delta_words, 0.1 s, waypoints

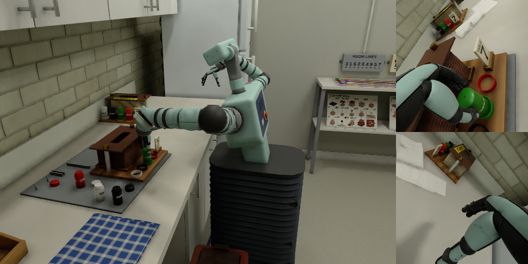R 75 447 1845, 0 100 0, -95 0 30, 81, tips 13 -10 103, 18 89 104, 3 90 105. L -220 551 1160, 6 100 5, 49 2 -87, 41, tips 13 -12 105, 20 -67 105, 5 -66 105. Base. Camera 640, 0 38 93, 100 1 0

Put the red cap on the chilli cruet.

R right 0 tipaway 0t500500500 L left 1 up 30 tipaway 0 open 1t500501500i500499500m500500501 B500500500
